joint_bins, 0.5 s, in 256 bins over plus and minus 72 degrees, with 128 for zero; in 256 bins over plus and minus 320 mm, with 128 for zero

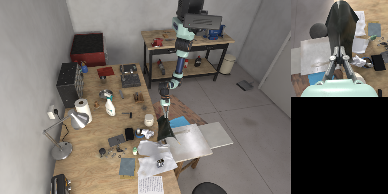R joints 43 -3 123 25 -84 148, 379 -219 288, 68 -6 -73, -9 -100 0, 2. Torso joints 591. Base. Camera 1245 -572 1334, -72 15 -68, 20 98 1

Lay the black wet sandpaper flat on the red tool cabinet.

151 147 131 132 106 132 14 128 128 128 128
